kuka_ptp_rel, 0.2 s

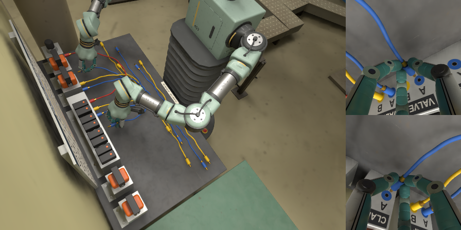R joints 78 40 -89 88 96 -87 -18, 601 -235 60, 24 2 -97, -8 100 0, 8, tips 0 -18 149, 8 6 147, -7 7 147. L joints 74 24 -81 86 93 -99 -2, 600 104 60, 25 -2 -97, 6 100 0, 9, tips 0 17 149, 9 -6 147, -6 -8 148. Torso joints 415. Base. Camera 725 536 962, -36 -33 -87, -83 53 15

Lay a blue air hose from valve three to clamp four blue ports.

R: PTP_REL {A1 0.03, A2 -1.11, A3 0.25, A4 -2.31, A5 0.04, A6 0.17, A7 -0.80}
R: GRIP(0.0)
L: PTP_REL {A1 -0.15, A2 -0.68, A3 0.22, A4 -1.73, A5 -1.32, A6 0.80, A7 0.36}
L: GRIP(0.0)
